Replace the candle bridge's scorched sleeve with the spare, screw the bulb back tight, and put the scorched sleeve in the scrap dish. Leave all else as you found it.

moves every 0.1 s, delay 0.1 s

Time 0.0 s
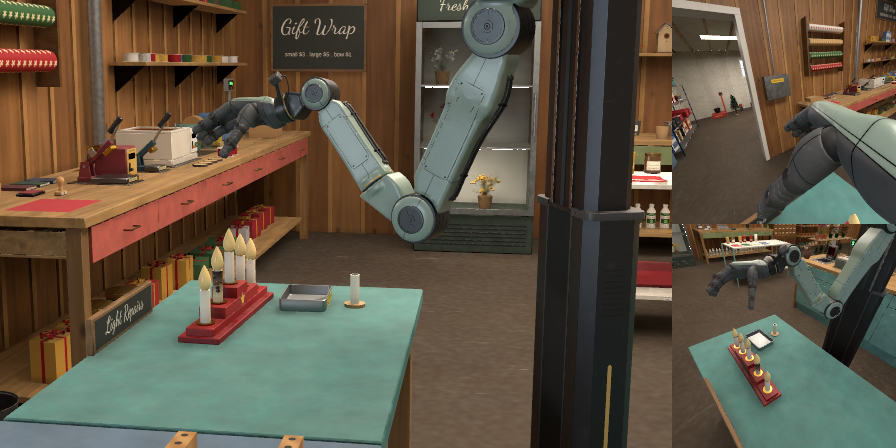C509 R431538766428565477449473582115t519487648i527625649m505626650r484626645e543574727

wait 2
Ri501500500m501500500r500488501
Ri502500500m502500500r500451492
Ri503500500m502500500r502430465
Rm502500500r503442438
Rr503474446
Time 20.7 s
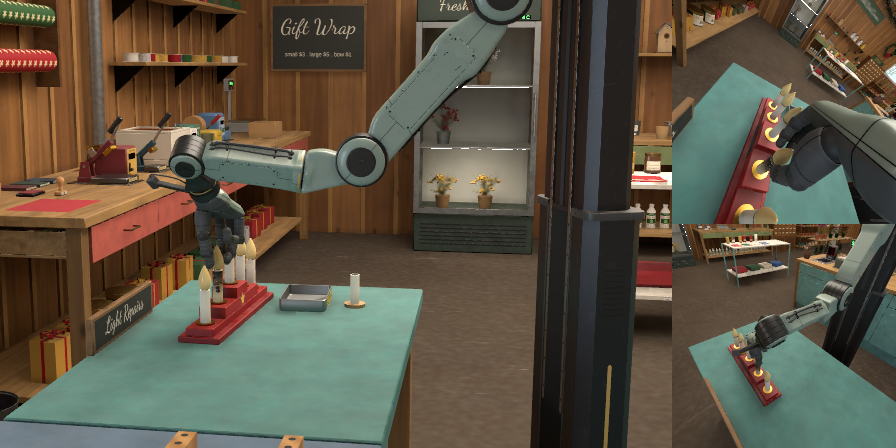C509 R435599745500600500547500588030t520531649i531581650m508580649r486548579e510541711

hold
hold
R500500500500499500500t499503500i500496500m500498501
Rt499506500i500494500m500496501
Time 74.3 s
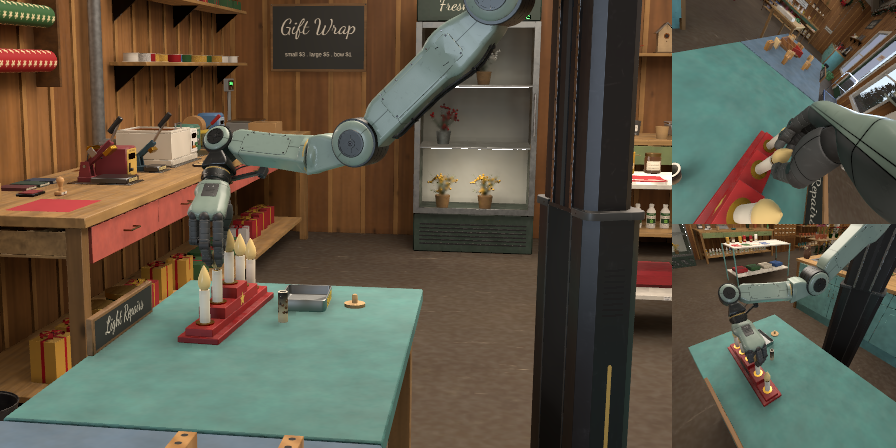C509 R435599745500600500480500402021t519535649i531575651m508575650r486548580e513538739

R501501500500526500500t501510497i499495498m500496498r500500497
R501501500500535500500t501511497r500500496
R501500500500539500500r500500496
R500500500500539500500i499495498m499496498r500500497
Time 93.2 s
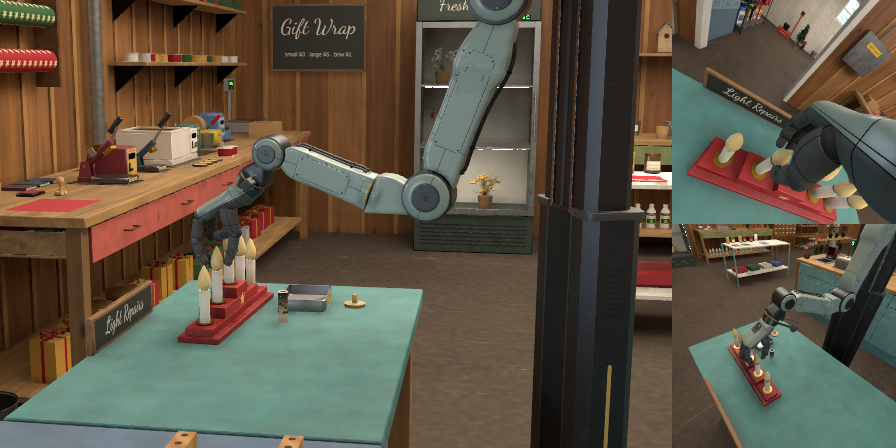C509 R435599745500600500402500522030t519531649i531581650m508581650r486548580e546561718

R500501500500469500500
R500500500500468500500
R500500501499467500500
R500500501499466499500
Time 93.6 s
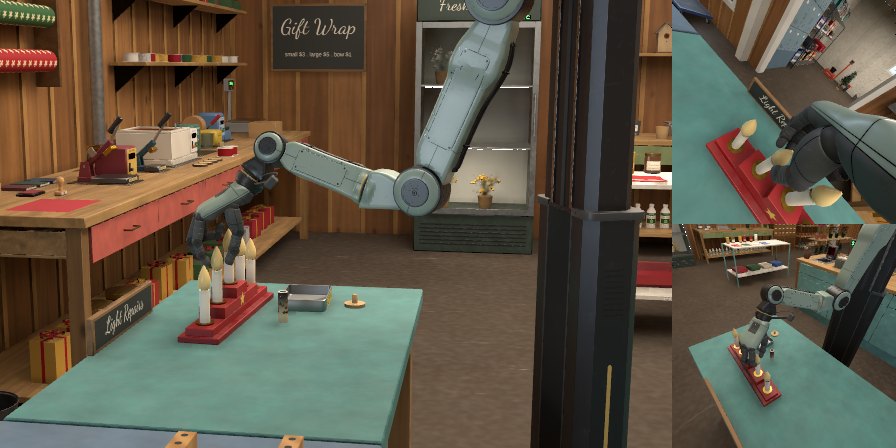C509 R435599745499600501406499467030t519531649i531581650m508581650r486548580e541558724

R500501501499465499500
R499500501499463499500
R499500501500461499500
R500500500500461500500
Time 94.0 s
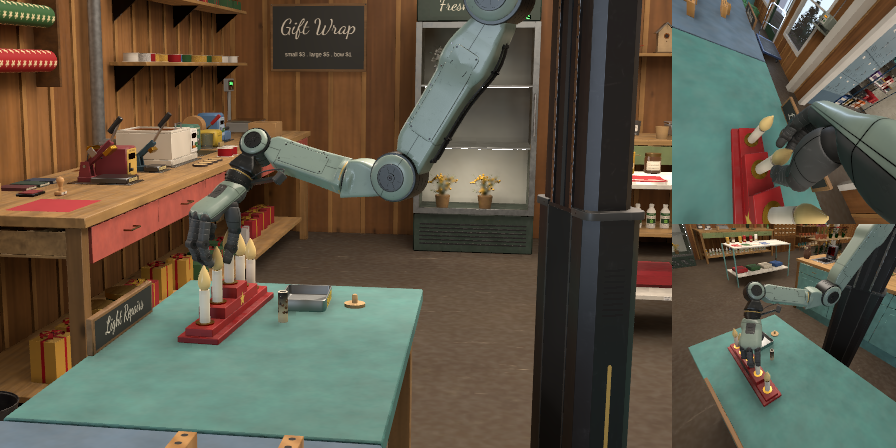C509 R435599745499600501439500421030t519531649i531581650m508581650r486548580e528550733

R500500500499462499500
R500499500500465499500
R500499500500472499500
R500500500500481499500
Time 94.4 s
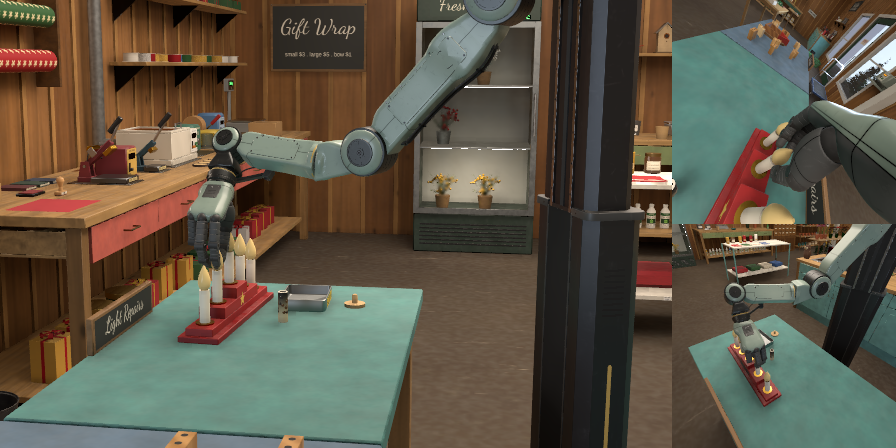C509 R435599745500600500482500402030t519531649i531581650m508581650r486548580e514538739

R500500500500491500500
hold
hold
hold
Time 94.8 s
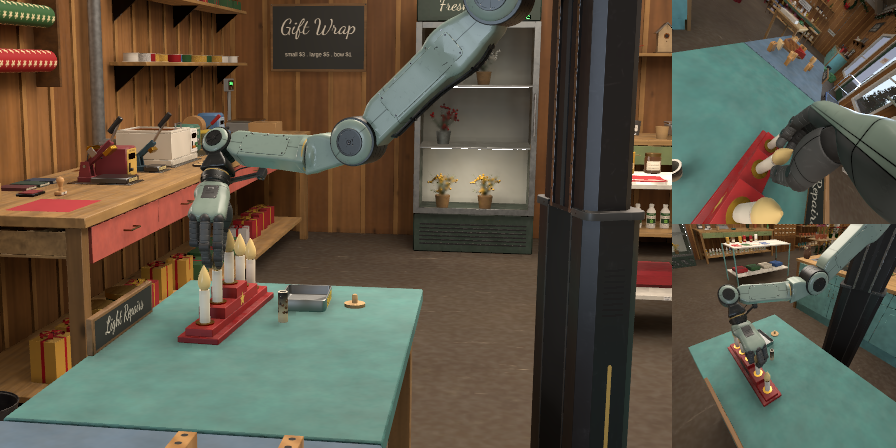C509 R435599745499600500487500401030t519531649i531581650m508581650r486548580e511536739

Rt501502500i500499500m500498500
Rt501505500i500496500m500495500
R500500500500502500500m500495500
R500500500500503500500t500504500i500496500m500495500
R501500499500509500500t500504500i500496500m500495500
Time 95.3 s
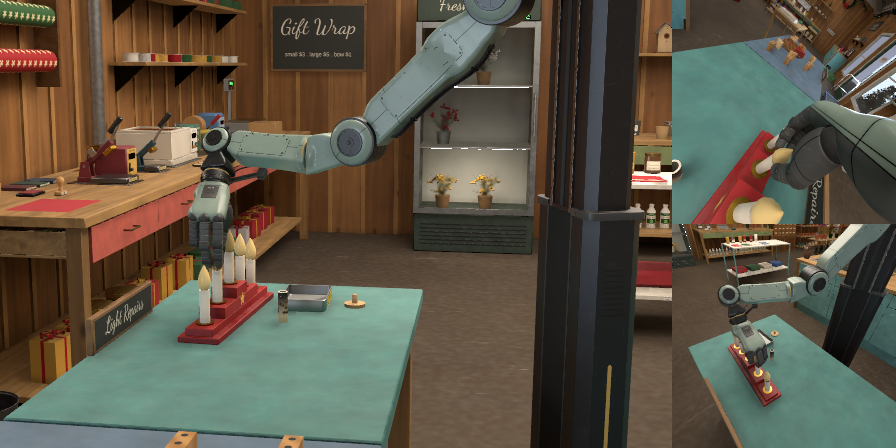C509 R435599745499600500485500401022t520536649i531577650m508576650r486548580e512536739

R501500499500517500500t500501500i500501500m500499500
R501500500500527500500t501507498i500498499m500497498r500501498
R501500500500535500500t502515496i499495498m499494497r500500496
R501500500500538500500t503519494i499492498m499492496
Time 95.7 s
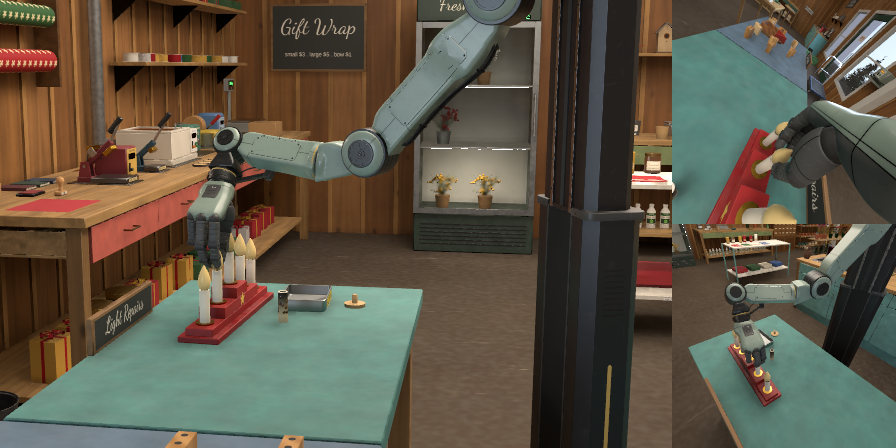C509 R435599745500600500448500414019t519537648i531576649m508574650r486549578e523546735

R501500499500539500500r500500496
R500500498500539501500i499491498m500491497r500500497
R500500498500537501500r500500497
R500500498500536500500m500492497r500501497
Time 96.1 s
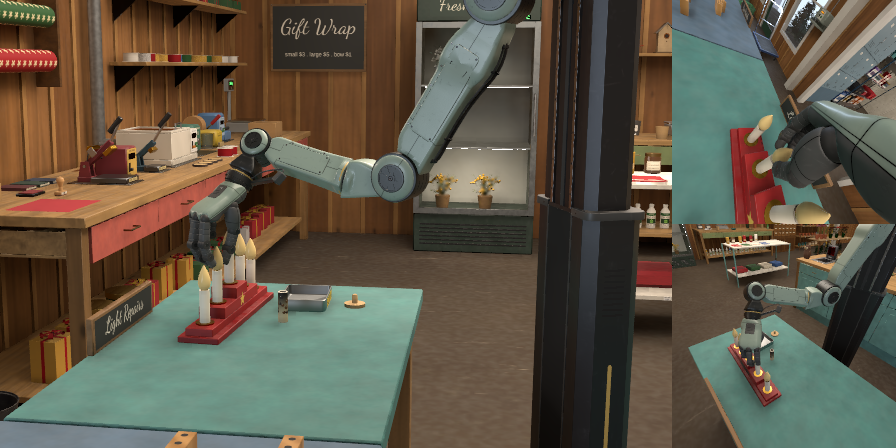C509 R435600745500600500413500451017t519538648i531575650m508573649r486548574e537556727

R500500498500535500500r500501497
R500500498501533500500
R500500498501532500500t503518494r500501497
R500500498500531500500
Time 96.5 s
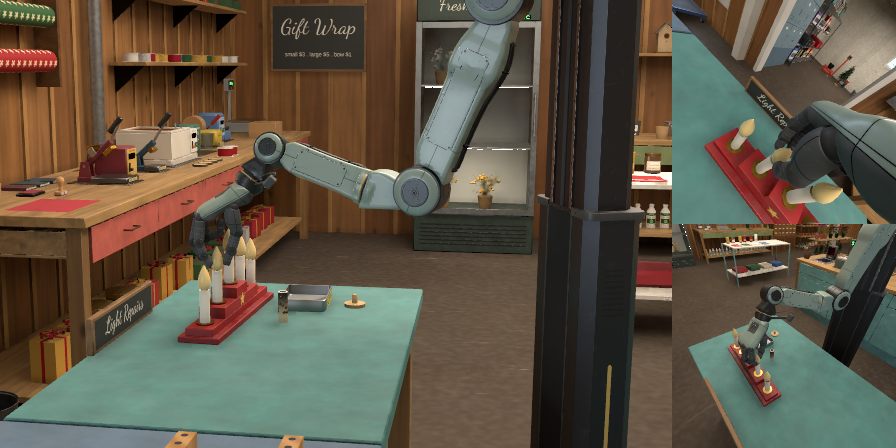C509 R435600745500600500400500501017t519538648i531575650m508573649r486549571e545560720

R500500498500531500500
R499500498501531500500t504518495r500502498
R499500498501530500500
R499500498501531500500
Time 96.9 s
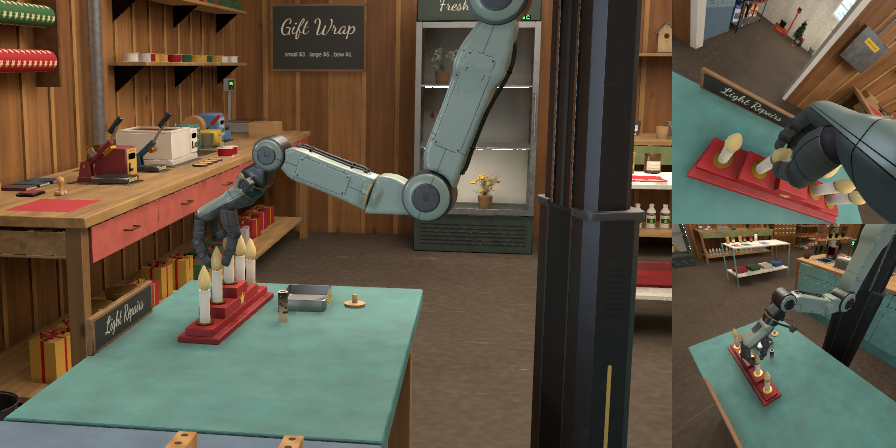C509 R436600745499600499414500552017t519538648i531575650m508573649r486552567e546561715

R498500498501532500500
R498500499500533499500
R498500499500535499500
R498500499500537499500
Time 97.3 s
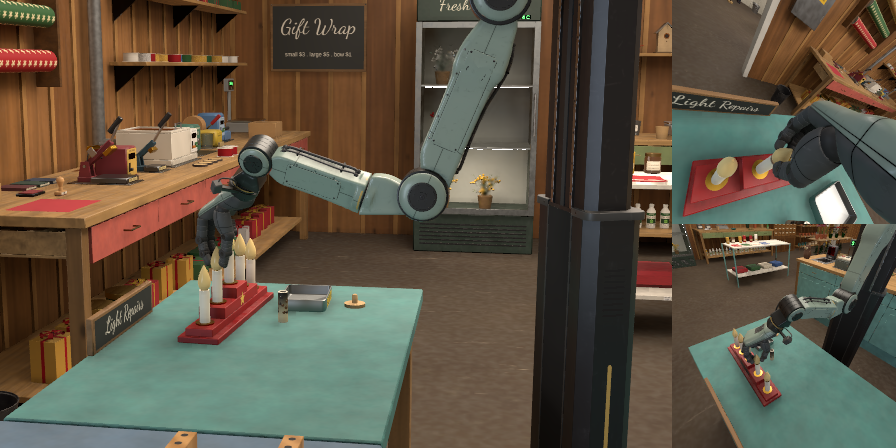C509 R436600745499600499444500583017t517538648i531575650m508573649r486552567e539558712

R498500499500538499500t507518494i498492497
R499500500501540499500
R499500500501540499500
R499499500500538499500t510518495
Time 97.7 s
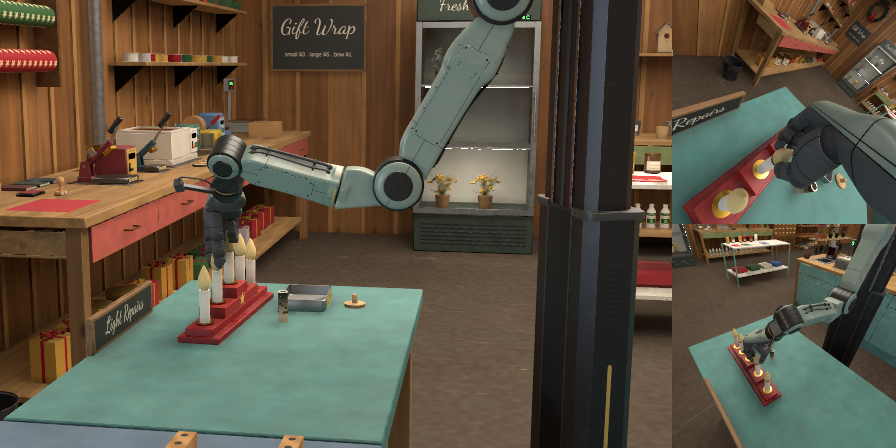C509 R435600745499600500507500600016t514539648i531574649m508574649r486552567e524551710

R498499500500535499500
R498499500500528499500t513517495i498491497m500494498
R498499500500521499500
R499500501500512500500t514516495i497489497m500498500
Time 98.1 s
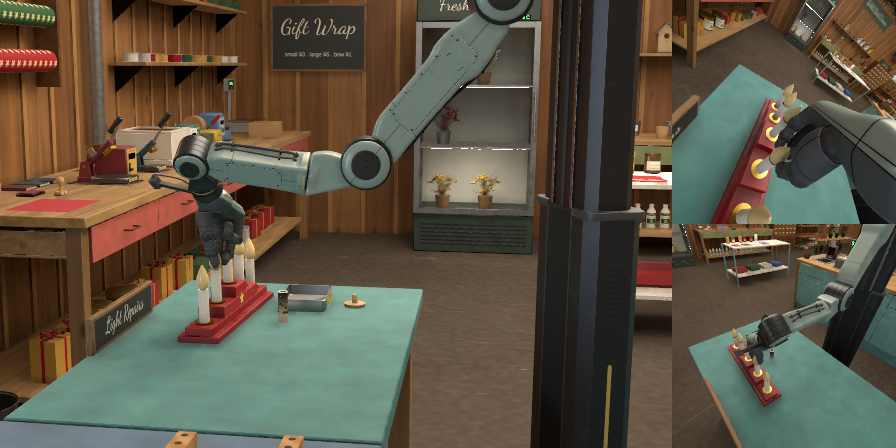C509 R435599744500600501547500588012t514541647i532576650m508568648r486552567e510541711

R499500501500505500500
Rm500498499
hold
Rt510512497i498490497m500499499
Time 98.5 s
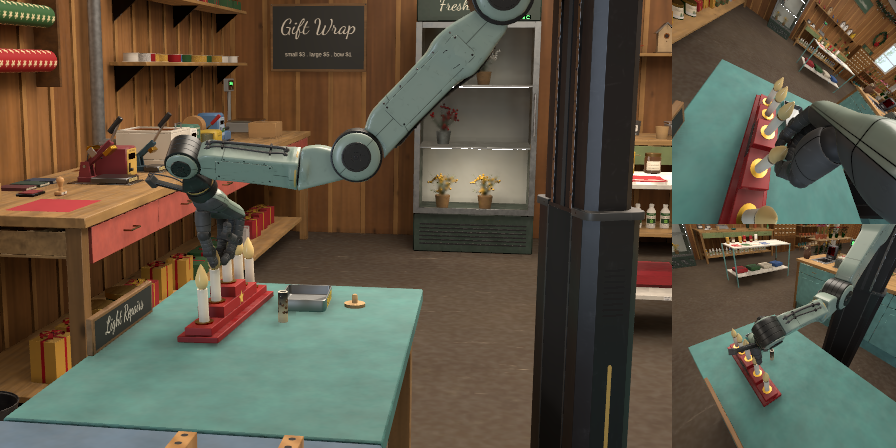C509 R435599744500600501551500586012t516541647i530577650m508566646r486552567e509540711

Rt504504499i499496499m500501500
Rt500499500i500501500m500502501
Rm500502501
Rt501500500i500501500m500502501
Rt502500500i500501500m500502501
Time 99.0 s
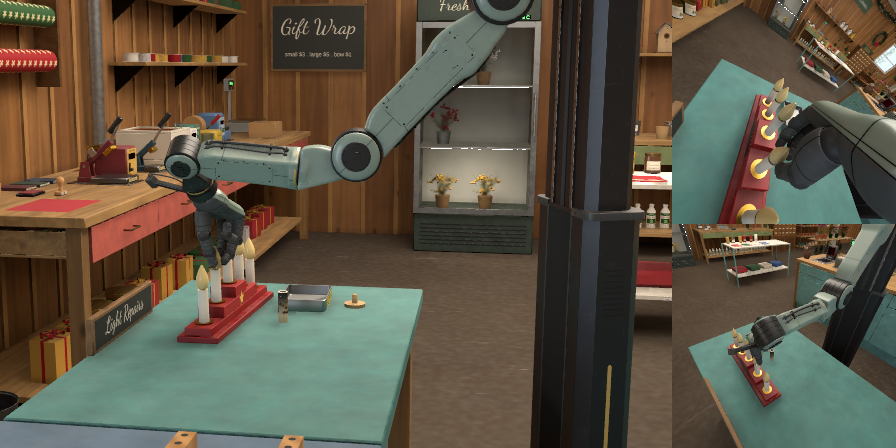C509 R435599744500600501551500586016t514538648i530578650m508567647r486552567e509540711

Rt502498500i500503500m500504501
Rt503494500i500506500m500511501r500499503
Rt504489500i500508500m500518501r500499506
Rt503491501i500505500m501517501r500499506
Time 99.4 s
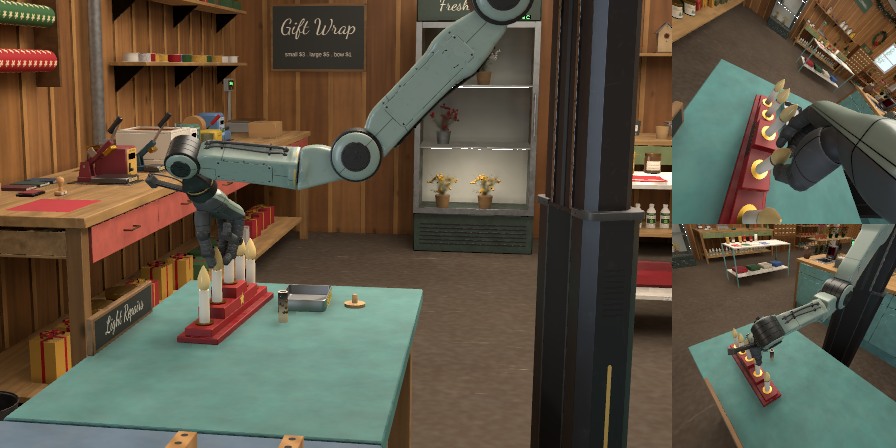C509 R435599745499600501551500586031t517532648i530584650m508579649r486551570e509540711

Rt502495501i500501500m501507501r500499506
Rt501499501m500499501r500499505
Rr500498505
R500496500499497500500m500498500
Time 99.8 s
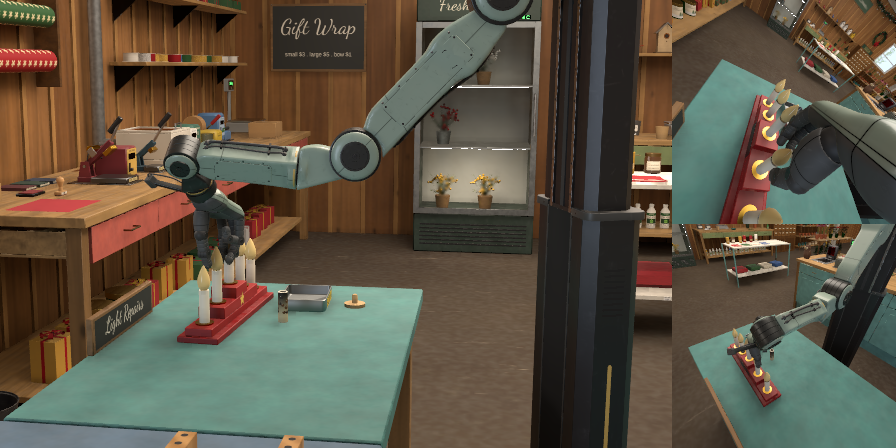C509 R435599745500600500551500586039t519527649i530585650m508585650r486549578e509540711

R500492500499494500500r500499502
R500487500500491500500
R500482500501487500500
R500479500500484500500
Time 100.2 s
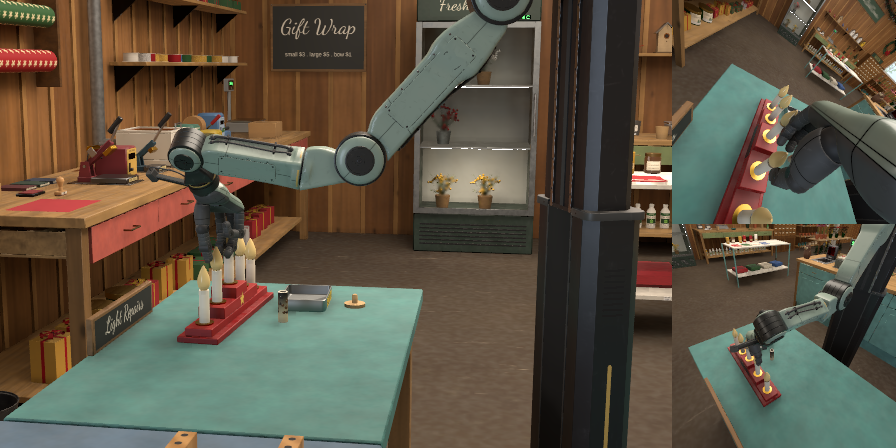C509 R435594745500600500539500592039t519527649i530585650m508585650r487548579e513543711

R502480500500483500500
R515488504504484500500
R531498508509485501500
R540511510510486502500
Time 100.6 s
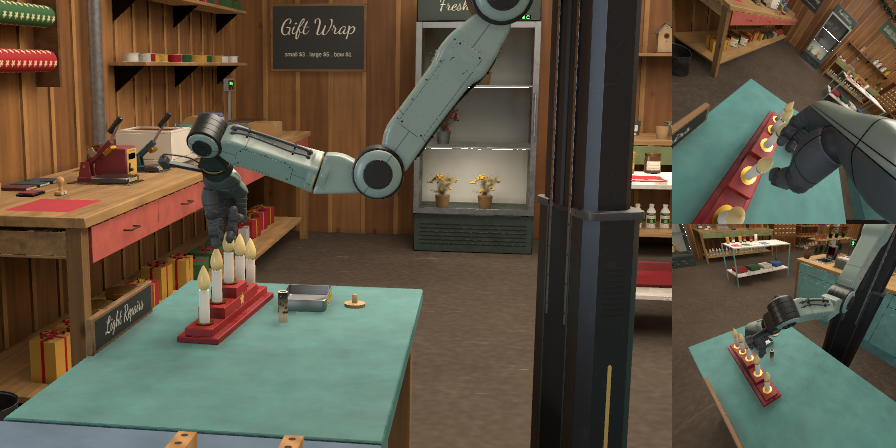C509 R443589747498600508512493599039t519527649i530585650m508585650r487548579e526552710

R542521511511487501500
R542527511511487500500
R540529511511486500500
R537531510511486500500
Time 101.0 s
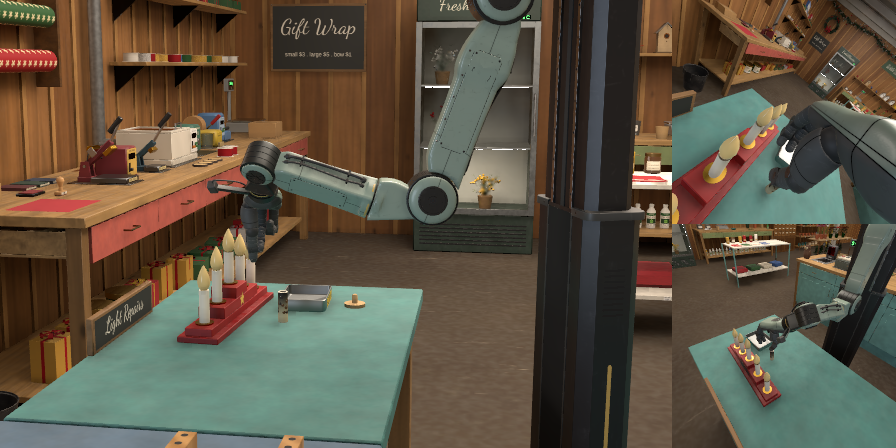C509 R461600753494597523491477597039t519527649i530585650m508585650r487548579e553563709

R535532509511487499500
R525529506509490499500
R512525502506494500500
R503516500503497500500
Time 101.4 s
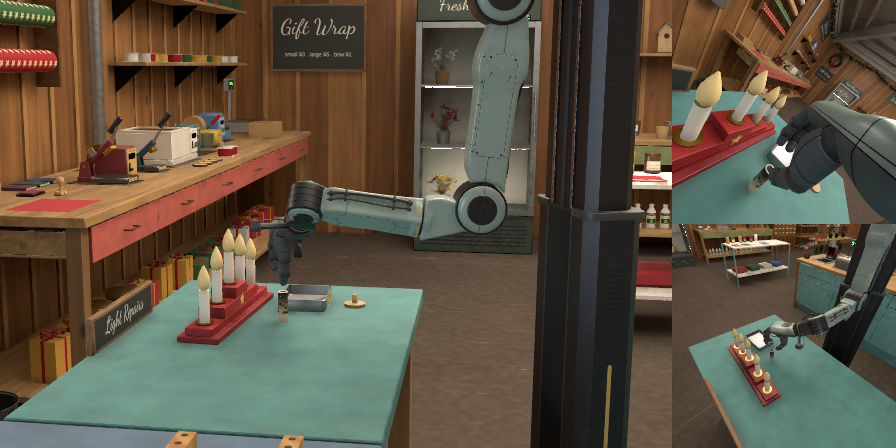C509 R470611756491594533479466592039t519527649i530585650m508585650r487548579e571566708

R501507500
hold
hold
hold
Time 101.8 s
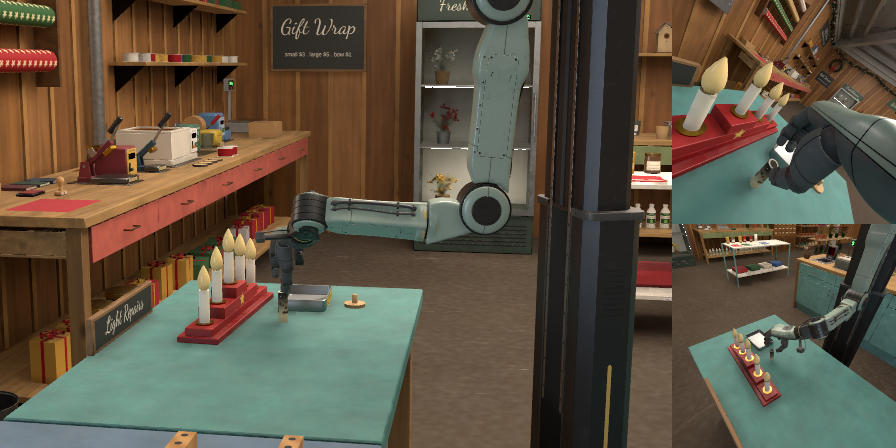C509 R470613756491594533478466591039t519527649i530585650m508585650r487548579e572566708

hold
R499507502t500503500i500497500m500498500
R499514504t500505499i500498500
R500519504t500502500m500499500
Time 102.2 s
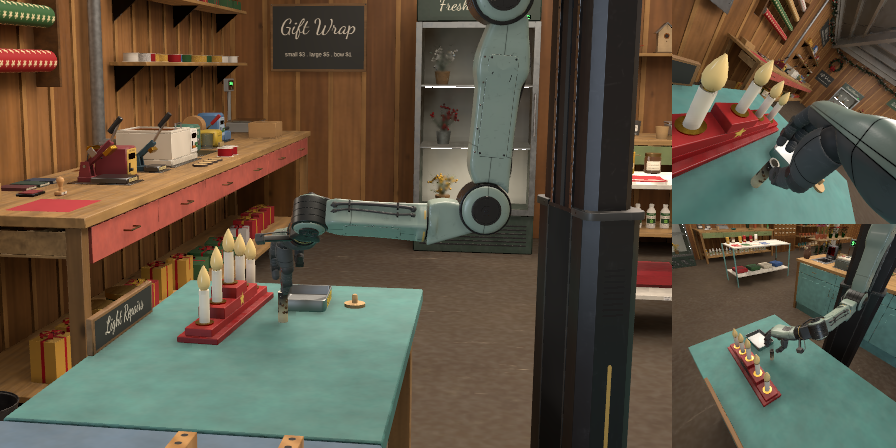C509 R470616756491594533478466591035t520530649i530583650m508583650r487548579e572566708

R500520502t500504500i500498500m500498500
R500516500t500499500i500499500m500499500
R500511500t500499500
R500506500
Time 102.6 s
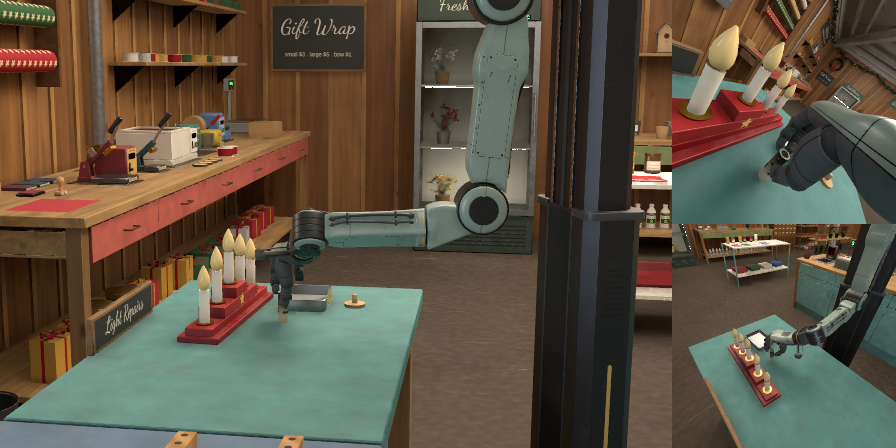C509 R470623757491594533478466591033t519530649i530582650m508582650r487548579e571566708

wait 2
Rt500501500i500498500m500498500
Rt500505500i500495500m500495500
hold
Rt500505500i500495500m500495500
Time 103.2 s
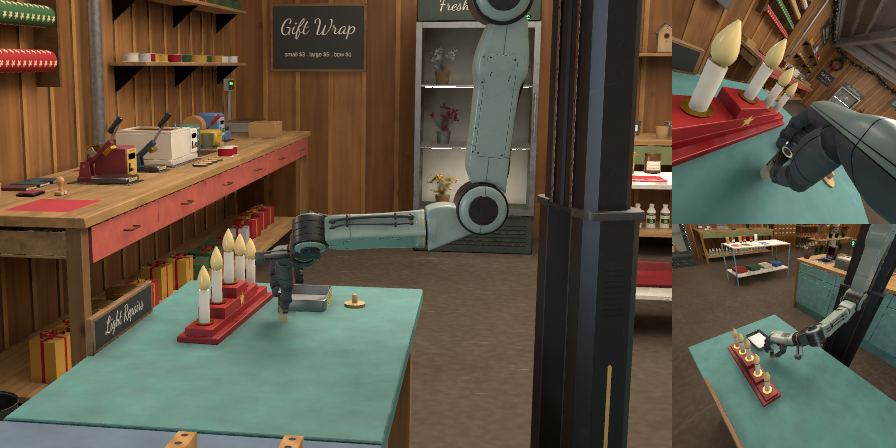C509 R470623757491594533478466591025t520534649i530578650m508578650r487548579e571566708

Rt500504500i500495500m500495500
Rt500504500i500495500m500495500
Rt500504500i500495500m500495500
Rt500499500i500494500m500499500
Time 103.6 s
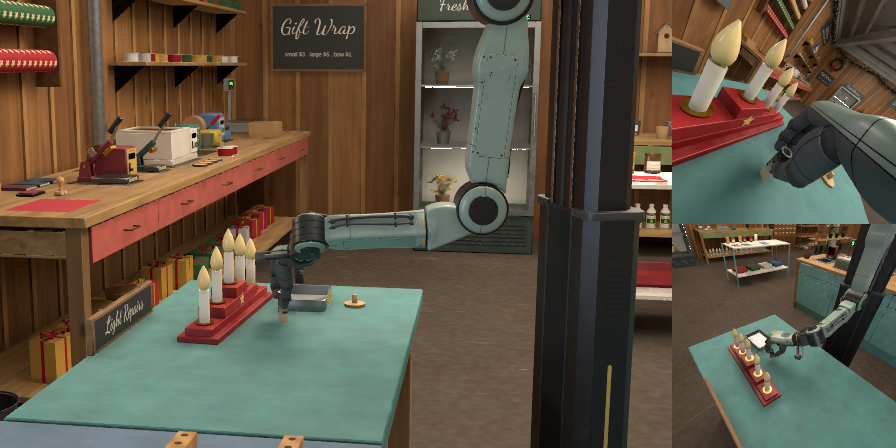C509 R470623757491594533478466591017t520537649i530573650m508573650r487548579e571566708

Rt500503499i500498499m500499499
Rt500508498i500498499m500497499r500500498
Rt501511497m500497498r500500496
Rt501508498m500497499
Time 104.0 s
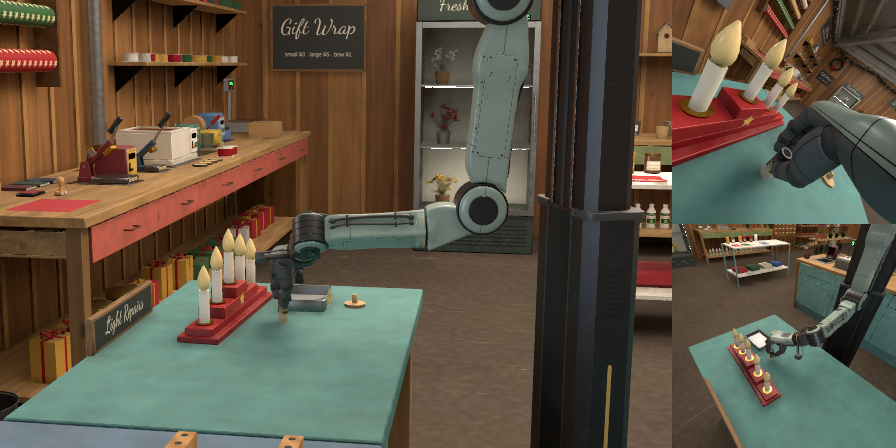C509 R470623757491594533478466591015t520538649i531571650m508572650r487548578e571566708

R500498500i499496499m500496499r500500497
R500490500501498499500r500500497
R501482502502496497500m499495498r500500497
R504476510504493494500t500508498r500501497
